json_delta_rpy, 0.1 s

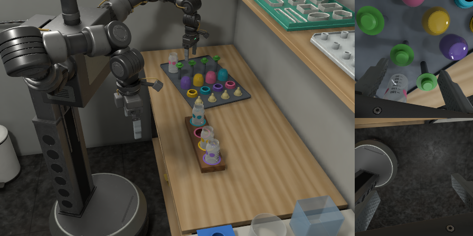R 395 -360 1179, 0 1 -100, 53 -85 0, 110. L 415 570 950, 0 0 -100, -31 -95 0, 76. Base. Camera 707 -1173 1855, -16 78 -61, 98 21 1

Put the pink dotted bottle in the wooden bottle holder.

{"base": {"forward": -4.7, "left": -0.1, "turn_left": 2.5}}
